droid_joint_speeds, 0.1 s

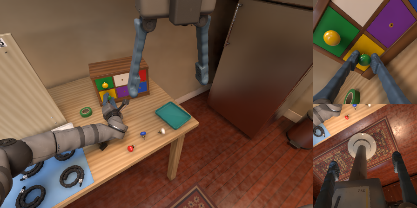R joints 127 33 -81 114 -94 127 -139, 327 -94 1255, 0 0 -100, 5 -100 0, 124. L joints 64 16 -103 73 4 -85 -101, 760 97 870, 98 15 -12, -3 -51 -86, 25. Camera 100 -18 1430, 70 -16 -70, -22 -98 0

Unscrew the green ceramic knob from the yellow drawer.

[0.00, 0.00, 0.00, 0.00, 0.00, 0.00, 0.00, 0.00, -0.36, 0.06, 0.64, 0.03, -0.41, 0.26, 1.57, 0.87]
